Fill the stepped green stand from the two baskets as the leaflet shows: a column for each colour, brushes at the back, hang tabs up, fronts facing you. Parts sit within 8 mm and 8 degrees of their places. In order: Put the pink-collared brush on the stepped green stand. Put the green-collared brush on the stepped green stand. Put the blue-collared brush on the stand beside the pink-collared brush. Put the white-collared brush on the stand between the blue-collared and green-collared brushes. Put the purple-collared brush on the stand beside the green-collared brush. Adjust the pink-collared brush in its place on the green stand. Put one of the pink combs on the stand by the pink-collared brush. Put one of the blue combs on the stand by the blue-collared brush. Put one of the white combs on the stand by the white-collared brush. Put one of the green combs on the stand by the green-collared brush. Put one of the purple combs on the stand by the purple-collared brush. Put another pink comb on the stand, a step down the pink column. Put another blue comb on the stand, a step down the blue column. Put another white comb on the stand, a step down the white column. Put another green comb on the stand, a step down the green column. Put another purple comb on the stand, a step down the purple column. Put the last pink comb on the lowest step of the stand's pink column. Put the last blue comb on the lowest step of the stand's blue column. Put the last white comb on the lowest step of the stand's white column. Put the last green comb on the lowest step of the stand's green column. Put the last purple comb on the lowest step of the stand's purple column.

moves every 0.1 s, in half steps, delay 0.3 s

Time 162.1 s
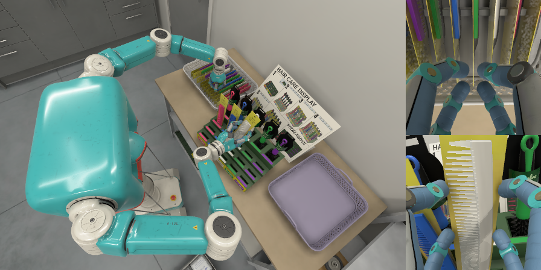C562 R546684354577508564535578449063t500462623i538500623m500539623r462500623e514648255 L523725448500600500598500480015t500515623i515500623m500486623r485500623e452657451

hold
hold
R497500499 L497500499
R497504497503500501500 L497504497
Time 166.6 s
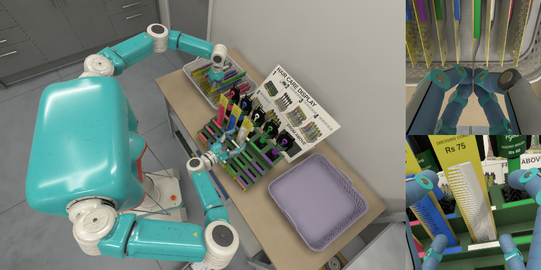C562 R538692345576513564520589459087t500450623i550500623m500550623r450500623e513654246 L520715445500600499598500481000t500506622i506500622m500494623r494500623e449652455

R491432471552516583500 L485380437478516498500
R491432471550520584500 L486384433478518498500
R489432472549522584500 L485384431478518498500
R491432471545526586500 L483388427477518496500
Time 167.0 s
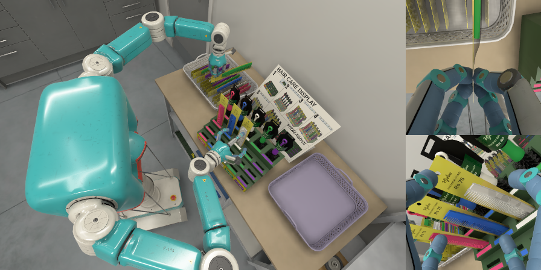C562 R536678339568528568461592501087t500449623i550500623m500550623r449500623e510648232 L519687437500600490596497473000t500506622i506500622m500494623r494500623e448640456

R491432471541528587500 L482392423474518495500
R491434471539532588500 L482398417474518495500e510468486
R491434471537534589500 L482406411474518493500e513468482
R491434471535536587500e483464478 L480418401471518492500e513482484
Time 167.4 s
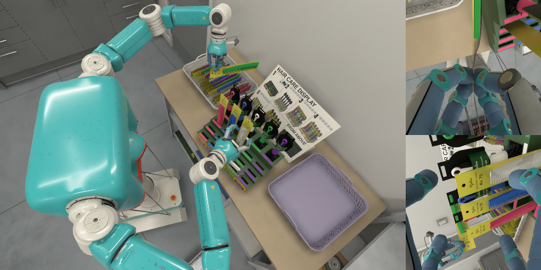C562 R534664332557542571419545539087t500449623i550500623m500550623r449500623e506641222 L515663421500597474592490462000t500506622i506500622m500494623r494500623e449632454

R490432474531540589500 L477432393471520490500
R492434484527542590500 L474452386471520490500
R492440496525544591500 L473472382471518490500
R496444517523548590500 L476486385472516489500
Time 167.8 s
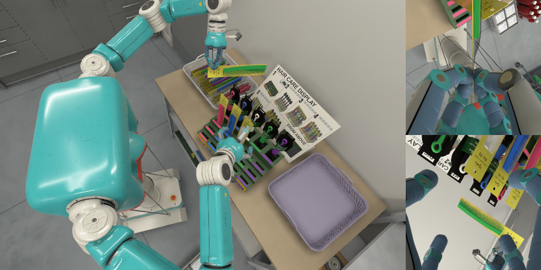C562 R533650326543554572426476563087t500449623i550500623m500550623r449500623e502633217 L512643402500589455585476453000t500506622i506500622m500494623r494500623e452626451

R497450537518548589500 L479494397476514488500
R497454555514548589500e524466570 L481498420481510490500
R499460565510548584500e522468577 L487498447486506492500
R498470569506546574500e521478580 L492496473492504496500
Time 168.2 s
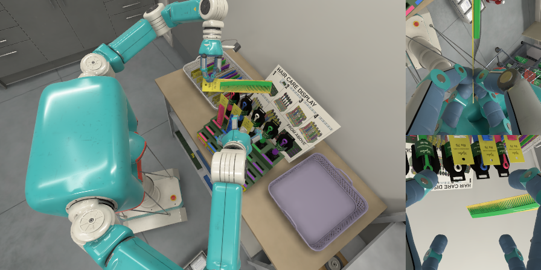C562 R531637325528563572483429568087t500449623i550500623m500550623r449500623e503627220 L507636376500578438575460448000t500506622i506500622m500494623r494500623e456628447

R497484567505540564500e517484575 L496496491
R498500558503526544500e511492558
R499512543502514523500
R500508522501506508500
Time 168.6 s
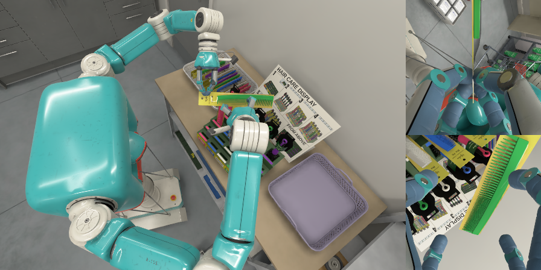C562 R531630339511569571551434556087t500449623i550500623m500550623r449500623e508621236 L504636364500572430570450449000t500506622i506500622m500494623r494500623e459632445

R498500507
hold
R497498499
R498500501
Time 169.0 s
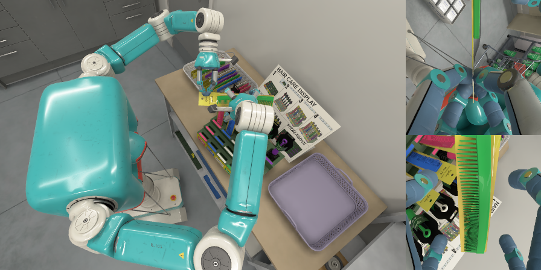C562 R531631348505570571571447547087t500449623i550500623m500550623r449500623e510621245 L504636363500572430570450449000t500506622i506500622m500494623r494500623e459632445

R500512517500500500500
R498526535499502503500
R498530539
R499526530t500505500i496500500m500496500r504500500
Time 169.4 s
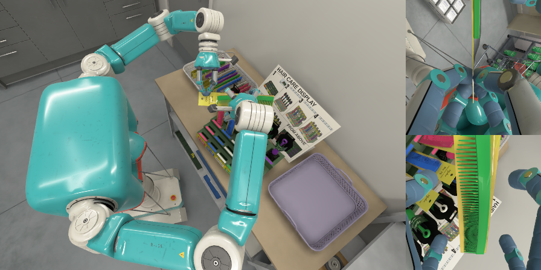C562 R531632349506570571571447546087t500449623i550500623m500550623r449500623e510621246 L504636363500572430570450449000t500506622i506500622m500494623r494500623e459632445

R497514516t500506500i495500500m500495500r505500500
R498504505i495500500m500495500r505500500
R498498501t500504500i495500500m500495500r505500500
Rt500504500i495500500m500495500r505500500
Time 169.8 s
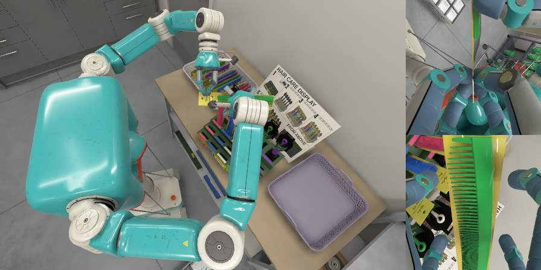C562 R532638356505570571572448546084t500451623i549500623m500549623r451500623e512623251 L504636363500572430570450449000t500506622i506500622m500494623r494500623e459632445

Rt500505500i495500500m500495500r505500500
Rt500505500i495500500m500495500r505500500 Lt500481486m499528477r531500473
Rt500505500i495500500m500495500r505500500
Rt500499500i500500499m500499500r501500500 Lt500485490i479500485m499522484r525500481
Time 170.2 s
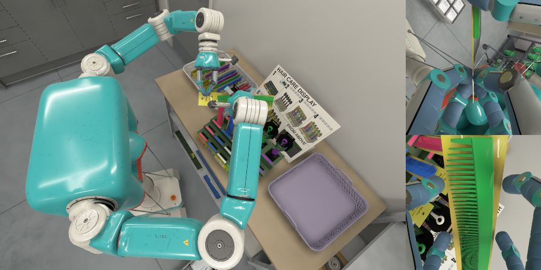C562 R532639357505570571572448546072t500457623i543500623m500543623r456500623e512624252 L504636363500572430570450449000t500506622i506500622m500494623r494500623e459632445

Rt500508499i487500498m500487498r513500498 Lt500495497i492500496m500508496r509500495
Rt500518495i474500493m500475493r525500493 L498496501t500501500i501500500m500499500r499500500
Rt500525492i465500488m500466487r534500487 L497496503t500502500i502500500m500498500r498500500
R496498495i467500488 L498492505t500503499i503500499m500497499r497500499
R497502475500502500500m500468488r532500488 L498478518t500503499i504500499m500497499r497500499
R500508455501508502500 L498468535t500506500i506500500m500494500r493500499
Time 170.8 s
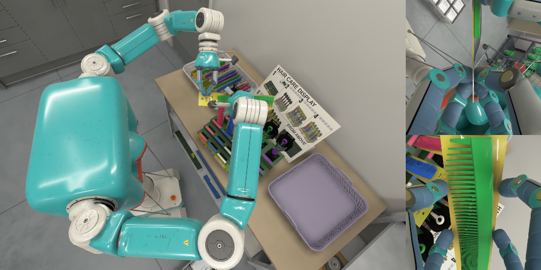C562 R532638357505570571572448546063t500462623i539500623m500538623r461500623e512624252 L504635364500572430570450449003t500508623i508500623m500492624r492500624e459632445

R505522451506526511500 L501484559505496502500t500505501i505500501
R513538461511546517500 L502512580513492506500t500503501i503500501r496500500
R519548471517560523500 L506548590518490508500
R519552478524566525500 L508574589521488509500
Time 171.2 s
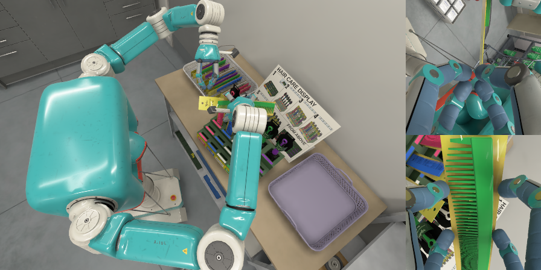C562 R532640350508570571575449542062t500462622i539500623m500538622r462500622e511624247 L504632369500572430570451449012t500513623i513500622m500488623r488500623e458630446

R522556479531568527500 L507586587521486511500
R522554479536566527500 L507586587521486511500
R522552479540562528500 L507586587522486509500
R523552481547558527500 L507586587522486509500
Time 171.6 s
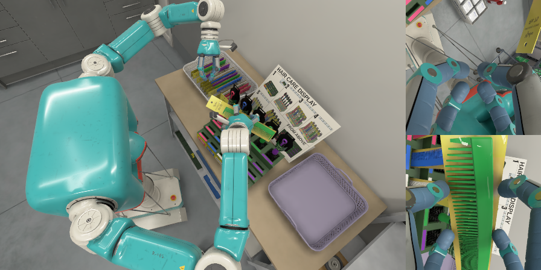C562 R537651344529562573592460497062t500462622i539500623m500538622r462500622e510628236 L506644389500580441577462449016t500515623i514500623m500485623r485500623e451632452

R523554481552554525500 L509586586522486507500
R525554480557552526500 L509586586524486506500
R525550480558546525500 L506584585524484506500
R523550481560542524500 L506582585521484505500
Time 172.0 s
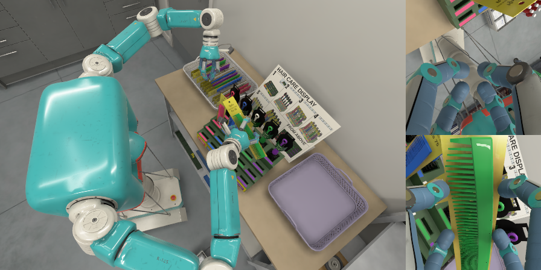C562 R542663340551547572585488448062t500462622i539500623m500538622r462500622e509642230 L508663408500589454585476453016t500515623i514500623m500485623r485500623e445637458

R524550485563536521500e427680523 L507582583521484505500
R531548491565532520500e396700552 L508584585523484504500
R539544502558526517500e393668580 L509586586522484502500
R545538517547520512500e410618596 L507588587522484502500
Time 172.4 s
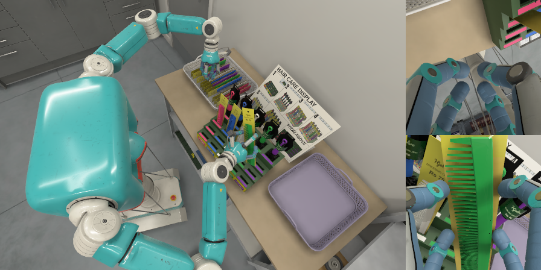C562 R548675336567527569562531428062t500462622i539500623m500538622r462500622e504671229 L510682427500595469591487460016t500515623i514500623m500485623r485500623e441641460

R540526526535512508500e435572588 L507586587522484502500
R530518523526506505500e455542573 L508586585522484502500
R516508513513504501500 L508584572520484501500
R502500506504502500500 L503582554517488500500
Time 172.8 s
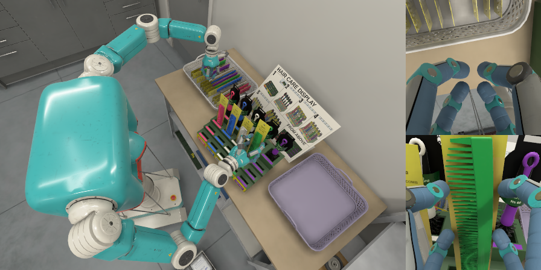C562 R557684338576509564544565438062t500462622i539500623m500538622r462500622e484706244 L512701446500599485595496470016t500515623i514500623m500485623r485500623e440647461

L501566532512492498500
R497496499 L500550511507496497500
L500526500504498499500
hold
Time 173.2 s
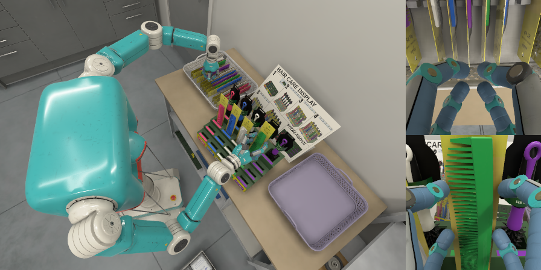C562 R560686340578505563542570443062t500462622i539500623m500538622r462500622e478711254 L514720461499600498598500479016t500515623i514500623m500485623r485500623e442654459

hold
hold
hold
hold
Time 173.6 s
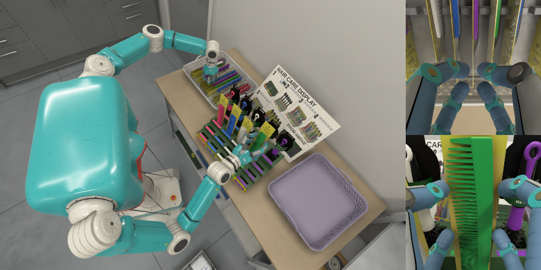C562 R560686340578505563542570443062t500462622i539500623m500538622r462500622e478711254 L514725461500600500598500481016t500515623i514500623m500485623r485500623e443657458

R500496500 L499496498
hold
hold
hold
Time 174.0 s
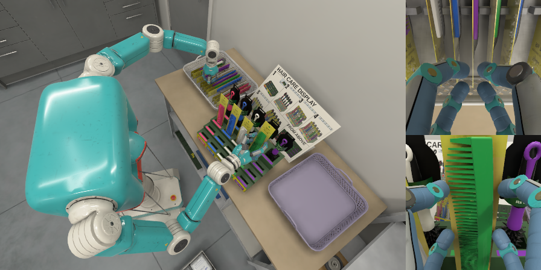C562 R560686340578505563542570443062t500462622i539500623m500538622r462500622e478711254 L514725461500600500598500481016t500515623i514500623m500485623r485500623e443657458

L497498499
R496500501 L495502498
R494504502502500499500e484512514 L493506498
R494504502e477516519 L493508498
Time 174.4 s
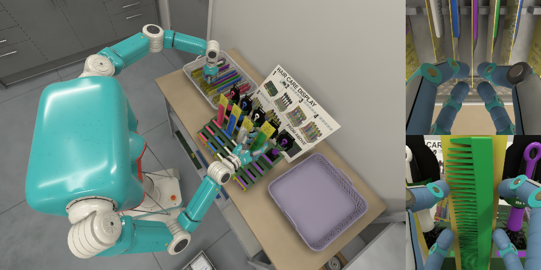C562 R560686340578505563542570443062t500462622i539500623m500538622r462500622e478711254 L514725461500600500598500481016t500515623i514500623m500485623r485500623e443657458

R494504500501502497500 L494506496
R496504500 L494506496
R496506500e485508510 L495508498
R496506501e485508512 L493508498
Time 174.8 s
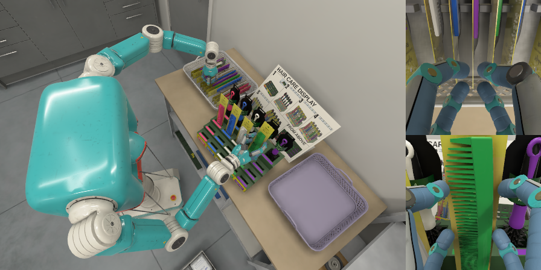C562 R559687341578504563542571443062t500462622i539500623m500538622r462500622e475713256 L513727461500600500598500481016t500515623i514500623m500485623r485500623e442658458

R498506501e485508512 L494508496
R497506499e486506509 L495506498
R497508499e488506509 L495506498
R500508500e488506509 L495506498
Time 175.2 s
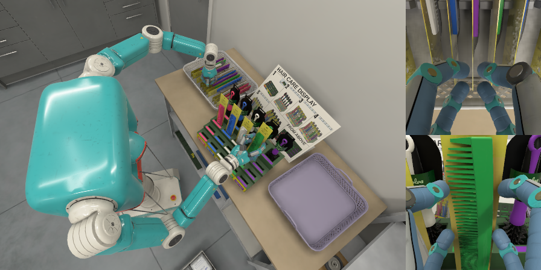C562 R559689341578504562542570443062t500462622i539500623m500538622r462500622e472715258 L512729460500600500598500481016t500515623i514500623m500485623r485500623e442658458

R500506500e490506508 L495506498
R497506499 L497506497
R497508499 L497506497
R497508499 L497506497
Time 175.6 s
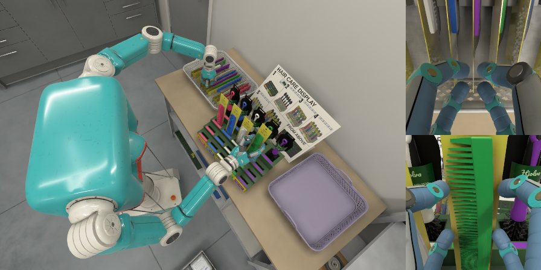C562 R559691341578504562542570443062t500462622i539500623m500538622r462500622e470716260 L511731460500600500598500481016t500515623i514500623m500485623r485500623e441659459

R498508501 L495506498
R500506500 L495506498
R500506500i468499488m501468489r531499489 L496506500
R497506499 L497506499
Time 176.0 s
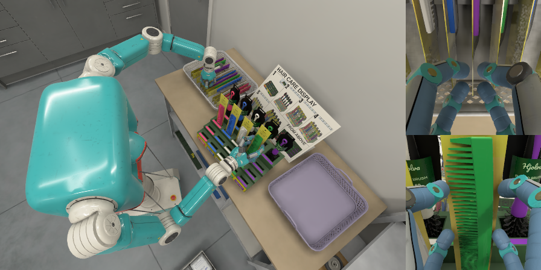C562 R559693341578504562542570443062t500462622i539500623m500538622r462500622e468717261 L511733459500600500598500481016t500515623i514500623m500485623r485500623e441660458

R497506499 L497504499
hold
L497498499
hold
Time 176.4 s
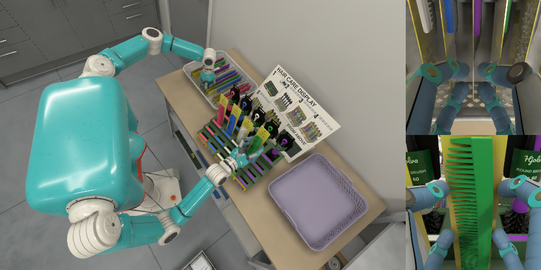C562 R559695341578504562542570443062t500462622i538500623m500538623r462500622e468717261 L510735459500600500598500481016t500515623i514500623m500485623r485500623e441661458

hold
R499510498 L500498500t500495500i495500500m500505500r504500500
R499524498
R497526499498500501500 L500496500t500495500i495500500m500506500r505500500
